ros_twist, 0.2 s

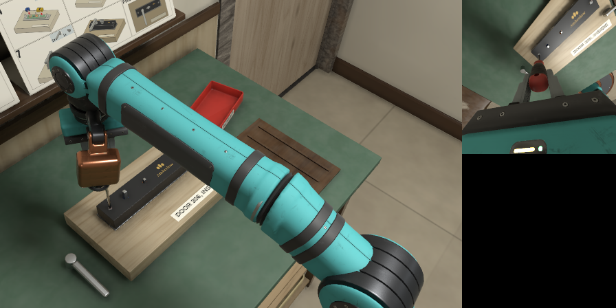R 814 118 262, 1 0 -100, -47 -88 0, 31. Base. Camera 250 427 992, 41 -52 -75, -72 -69 8

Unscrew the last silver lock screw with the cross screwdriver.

twist: {linear: {x: 0.004, y: 0.000, z: 0.012}, angular: {x: 0.00, y: 0.00, z: -1.41}}
gripper: {position: 0.022}
cmd_vel: {linear: {x: 0.000, y: 0.000}, angular: {z: 0.00}}
